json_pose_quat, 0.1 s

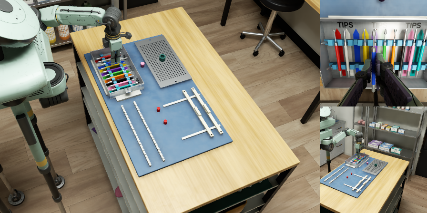R 550 164 93, 0 0 -100, 0 -100 0, 6. Base. Camera 186 -983 1289, 30 54 -79, 91 -41 6
{"arm": {"position": [0.550, 0.164, 0.093], "rotation": [0.000, 1.000, 0.001, 0.001], "gripper": 0.006}, "base": [0.000, 0.000, 0.000]}

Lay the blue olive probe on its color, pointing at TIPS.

{"arm": {"position": [0.551, 0.202, 0.066], "rotation": [-0.003, 1.000, 0.001, 0.002], "gripper": 0.000}}
